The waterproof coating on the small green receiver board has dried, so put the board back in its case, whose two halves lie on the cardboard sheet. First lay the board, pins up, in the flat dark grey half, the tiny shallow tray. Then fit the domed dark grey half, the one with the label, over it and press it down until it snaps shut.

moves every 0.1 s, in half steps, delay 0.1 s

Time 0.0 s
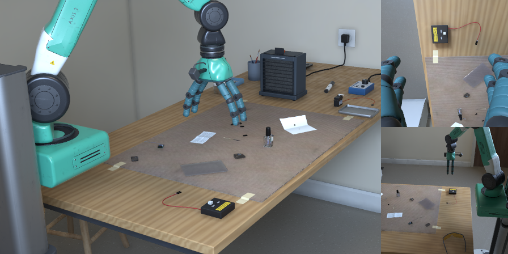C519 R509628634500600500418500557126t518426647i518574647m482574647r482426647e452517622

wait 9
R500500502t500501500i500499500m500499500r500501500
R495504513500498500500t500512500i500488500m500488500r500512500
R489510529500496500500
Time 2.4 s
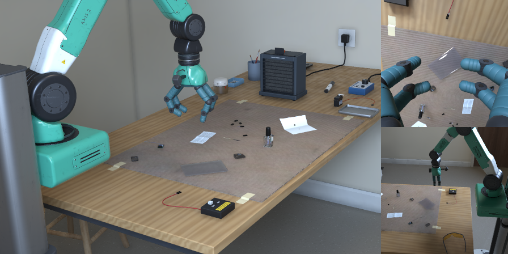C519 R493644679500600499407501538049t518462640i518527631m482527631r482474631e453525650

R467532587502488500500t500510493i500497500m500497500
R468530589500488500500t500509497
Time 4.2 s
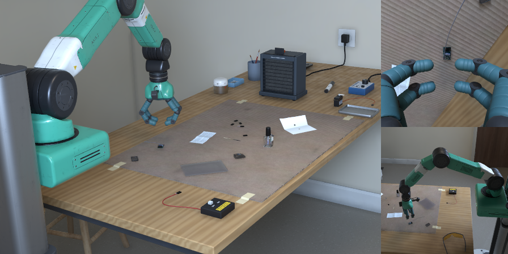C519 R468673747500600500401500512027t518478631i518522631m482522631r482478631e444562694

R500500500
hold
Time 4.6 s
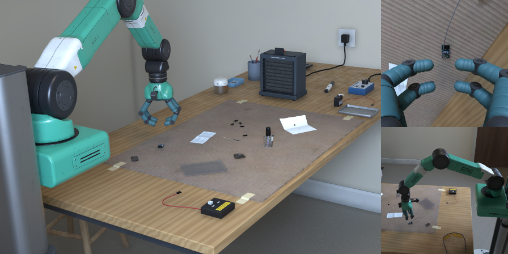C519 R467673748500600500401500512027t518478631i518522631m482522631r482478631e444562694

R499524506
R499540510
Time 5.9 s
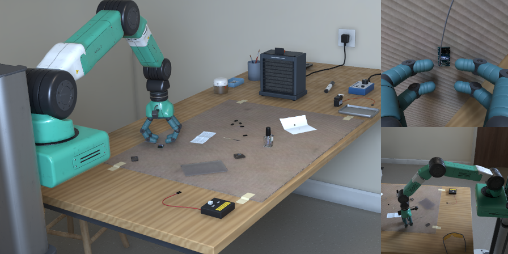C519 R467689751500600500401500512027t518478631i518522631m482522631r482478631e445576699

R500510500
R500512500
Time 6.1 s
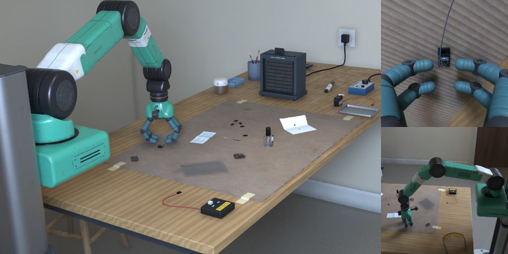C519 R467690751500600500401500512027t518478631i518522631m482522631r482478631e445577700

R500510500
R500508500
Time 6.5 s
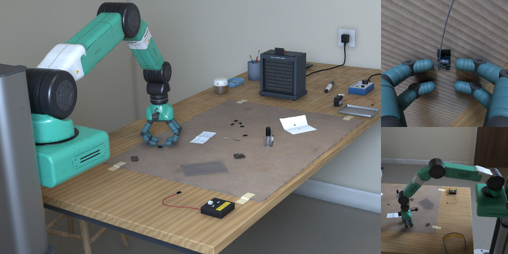C519 R467692751500600500401500512027t518478631i518522631m482522631r482478631e445578700

R500506500
R500500500
hold
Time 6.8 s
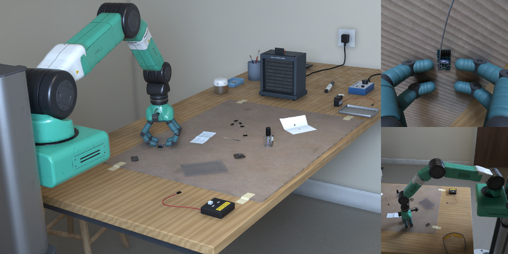C519 R467692751500600500401500512027t518478631i518522630m482522631r482478631e446578700

hold
hold
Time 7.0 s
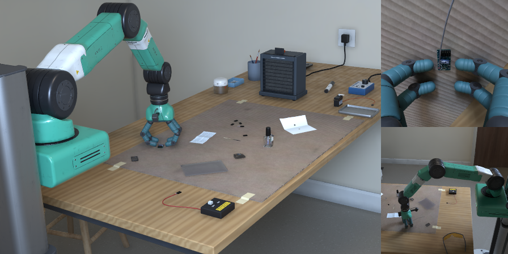C519 R467692751500600500401500512028t518478631i518522631m482522631r482478631e446578700

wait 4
R500502500
R500504500
Rt500505500i500495500m500495500r500505500
Rt500503500i500496500m500496500r500504500
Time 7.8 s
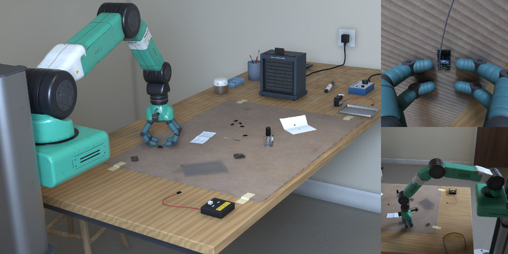C519 R467692751500600500401500512027t518479631i518522631m482522631r482478631e446578700

Rt500502498i500496498m500496498r500504498
R500504500t500502499i500495498m500495498r500505498
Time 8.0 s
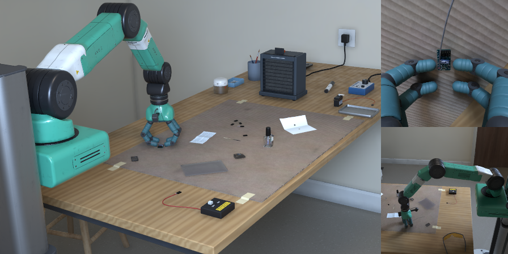C519 R467692751500600500401500512021t518482630i518518630m482518630r482482630e446578700

Rt500503499
hold
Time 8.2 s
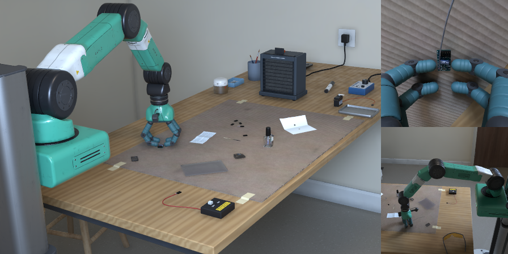C519 R467693751500600500401500512016t518483629i518515629m482515629r482485629e446578700

R500502500t500502500i500498500m500498500r500503500
Rt500502500i500498500m500498500r500502500
R500500500t500502500i500498500m500498500r500502500
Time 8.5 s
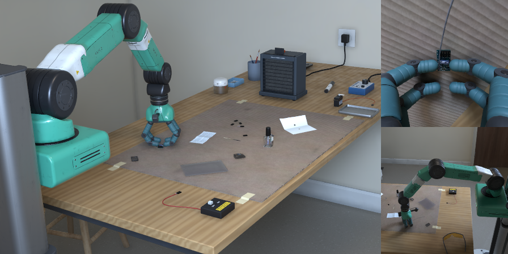C519 R467693751500600500401500512013t518485629i518514629m482513629r482487629e446578700

Rt500503500i500497500m500497500r500502500
Ri500496499r500502499
Rm500498500r500502500
Rt500504499m500498499r500502499
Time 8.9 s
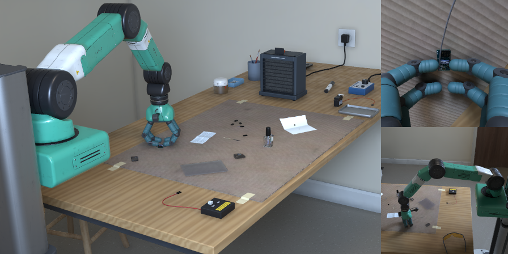C519 R467692751500600500401500512013t518485630i518514630m482511629r482490628e446578700

Ri500495499r500502500
hold
Rt500504499m500499500
Ri500494498m500499500r500501500
R500504500
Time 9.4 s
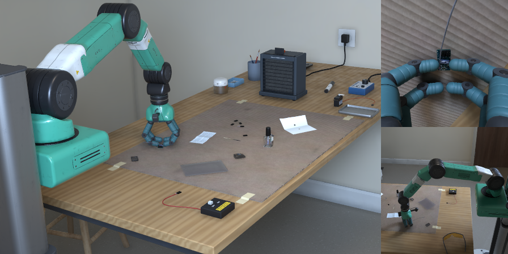C519 R467692751500600500401500512012t518486631i518514631m482509628r482491628e446578700

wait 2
R500500500
hold
R500496500
R500492500
R500484500t500505498i500493497m500499500r500501500
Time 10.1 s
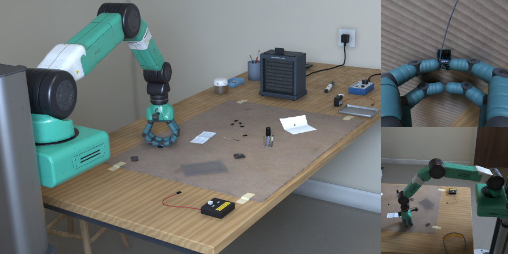C519 R467692751500600500401500512012t518486631i518514631m482509628r482491628e446578700

R500480500
R500474500
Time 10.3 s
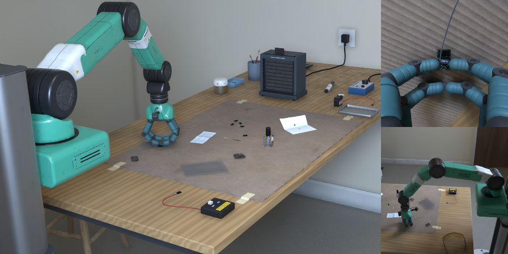C519 R467690751500600500401500512012t518486631i518514631m482509628r482492628e445576699

R500476500
R500484500
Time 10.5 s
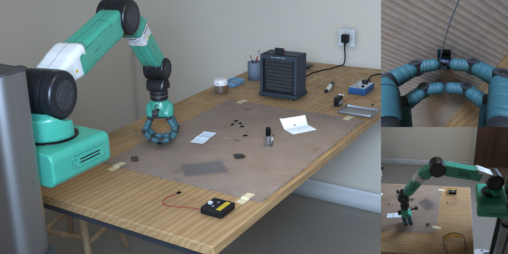C519 R467688751500600500401500512012t518486631i518514631m482508628r482492628e445574699

R500494500
hold
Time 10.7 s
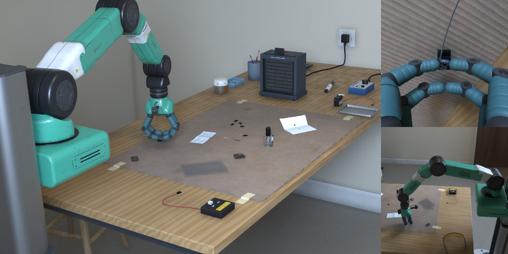C519 R467686751500600500401500512012t518486631i518514631m482508628r482492628e445573699

hold
R498490496500508500500
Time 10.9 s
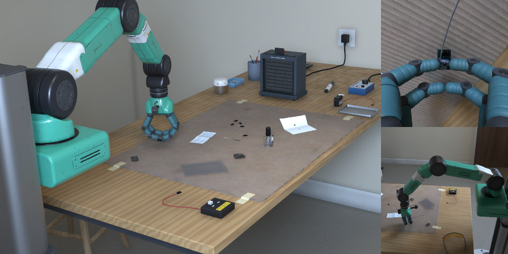C519 R467686751500600500401500512012t518486631i518514631m482508628r482492628e445573699

R497482492500518500500
R494472485500530500500
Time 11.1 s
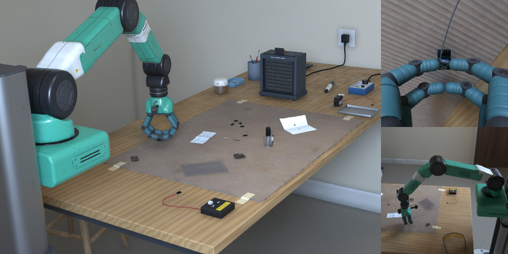C519 R467684750500600500402500517012t518486631i518514631m482508628r482492628e445571698

R492470481500538500500
R488470477500548500500
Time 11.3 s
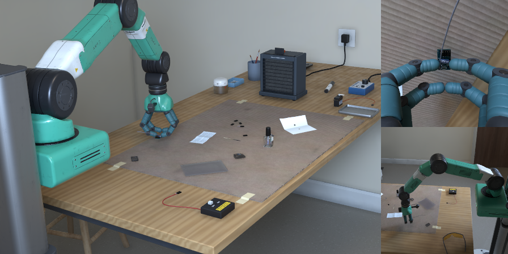C519 R466681748500600500405500530012t518486631i518514631m482508628r482492628e444568697

R487474474500554500500
R487480470500558500500
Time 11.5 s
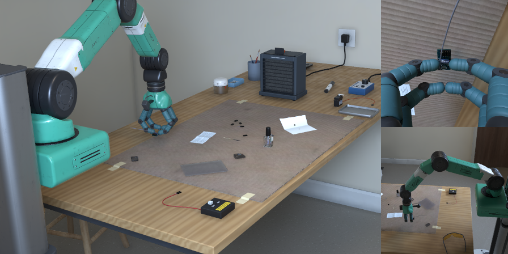C519 R465679746500600500412500547012t518486631i518514631m482508628r482492628e443564695

R487484470500558502500
R487488470500560502500
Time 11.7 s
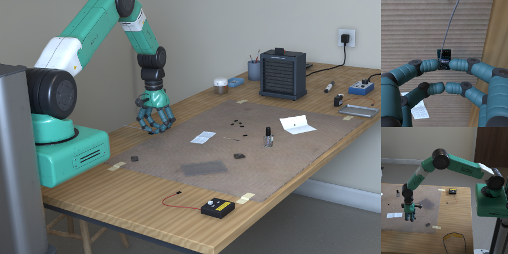C519 R464677744500600500420500560012t518486631i518514631m482508628r482492628e443562694

R487490470498560500500
R487492470498560500500
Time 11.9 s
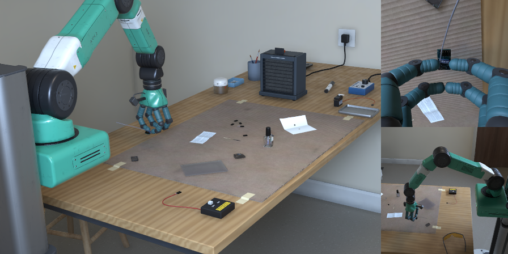C519 R462676740500600500438500578012t518486631i518514631m482508628r482492628e442558692

R487494470500560500500
R487494470500560500500
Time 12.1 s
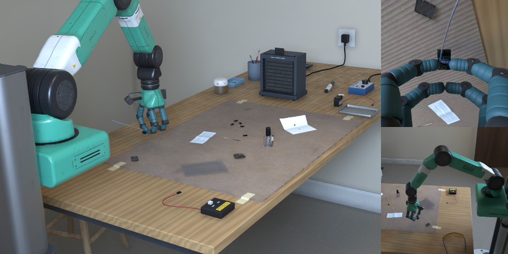C519 R461675737500600500455500589012t518486631i518514631m482508628r482492628e442556691

R487496470500558500500
R487496472500558500500
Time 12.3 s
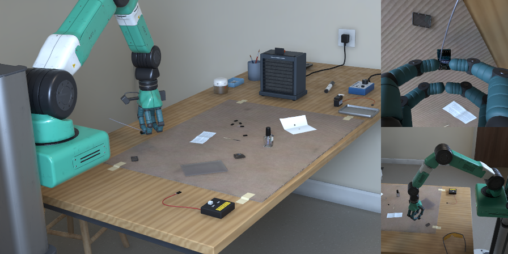C519 R460675734500600500474500597012t518486631i518514631m482508628r482492628e441553690

R487498470500560500500
R487498470500560500500
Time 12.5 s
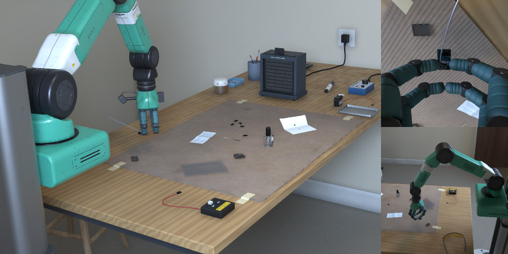C519 R458675731500600500495500600012t518486631i518514631m482508628r482492628e441552689

R485498470500560500500
R485500470500560502500
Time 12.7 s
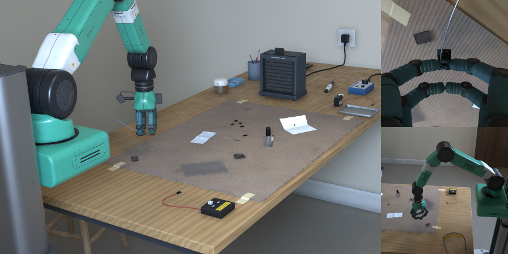C519 R457675728500600500516500599012t518486631i518514631m482508628r482492628e440550688

R487500470500558500500
R487502468500560500500
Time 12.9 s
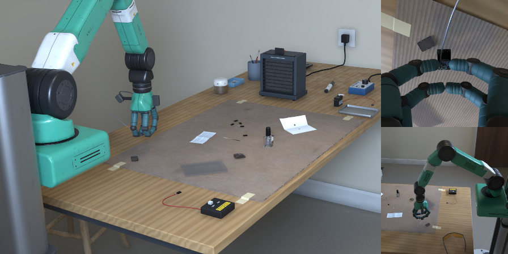C519 R456675725500600500535500593012t518486631i518514631m482508628r482492628e440548687

R487504470500560500500
R487506470500560500500
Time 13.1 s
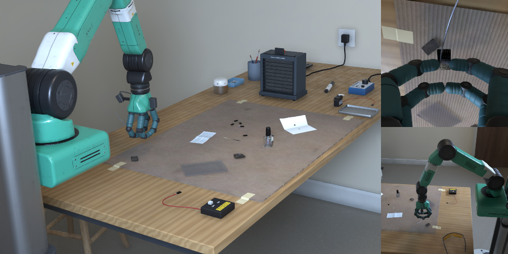C519 R454675723500600500550500587012t518486631i518514631m482508628r482492628e439548687

R487506470500560500500
R485508470500558500500
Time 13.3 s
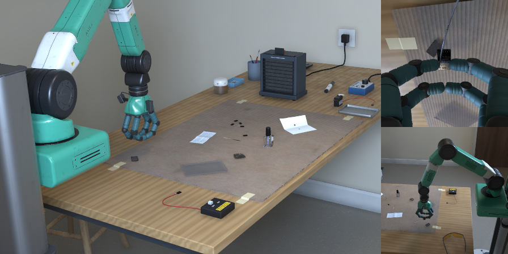C519 R453676719500600500570499571012t518486631i518514631m482508628r482492628e439546686

R485512470500558502500
R487516472500556502500
